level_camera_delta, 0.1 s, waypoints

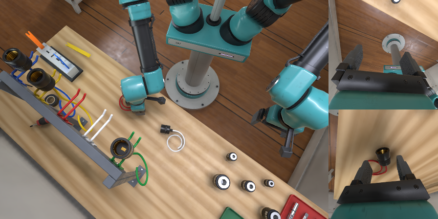R -105 774 262, 0 100 1, 9 1 -100, 62. L 363 607 136, 0 100 0, -91 0 42, 94. Camera 842, 0 95 30, 100 0 0

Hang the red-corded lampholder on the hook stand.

R497536498500500500500 L500500500499501501500
